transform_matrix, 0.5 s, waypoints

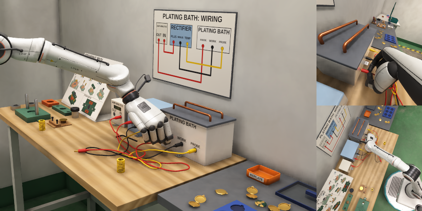R 750 -338 834, 36 0 -93, -2 -100 -1, 0, tips 21 55 155, 26 76 156, 9 64 88, -15 61 79, -31 59 72. Base. Camera -62 -1312 1323, 61 75 -26, 78 -62 2
matrix: 0.934 -0.023 0.355 0.750 -0.026 -1.000 0.005 -0.338 0.355 -0.014 -0.935 0.834; gripper: 0.000; thumb: 0.021 0.055 0.155; index: 0.026 0.076 0.156; middle: 0.009 0.064 0.088; ring: -0.015 0.061 0.079; little: -0.031 0.059 0.072
base: 0.000 0.000 0.000

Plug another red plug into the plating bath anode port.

matrix: 0.937 -0.009 0.350 0.742 -0.012 -1.000 0.007 -0.336 0.350 -0.011 -0.937 0.836; thumb: 0.025 0.054 0.153; index: 0.026 0.079 0.155; middle: 0.009 0.063 0.096; ring: -0.014 0.059 0.087; little: -0.031 0.057 0.078
base: 0.001 0.000 0.001
